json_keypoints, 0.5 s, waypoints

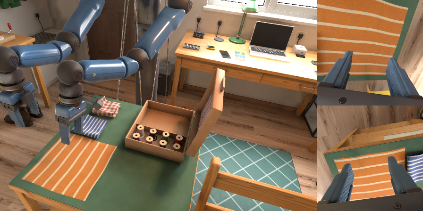R 714 -185 948, 0 0 -100, -100 -1 0, 60. L 720 -5 927, 24 0 -97, 97 0 24, 60. Base. Camera 1122 377 1465, -77 -17 -62, -28 96 8
{"right": {"points": [714.6, -185.0, 1067.7, 754.6, -184.9, 947.7, 674.4, -185.3, 947.7]}, "left": {"points": [691.7, -4.1, 1043.4, 759.1, -4.6, 936.5, 681.5, -4.8, 917.4]}, "base": [0.0, 0.0, 0.000]}

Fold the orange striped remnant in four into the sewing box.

{"right": {"points": [725.5, -95.4, 1106.8, 765.6, -95.2, 986.8, 685.4, -95.6, 986.8]}, "left": {"points": [723.0, 53.0, 1103.7, 762.5, 53.0, 983.6, 682.6, 52.8, 983.9]}, "base": [-0.1, 0.0, 0.000]}
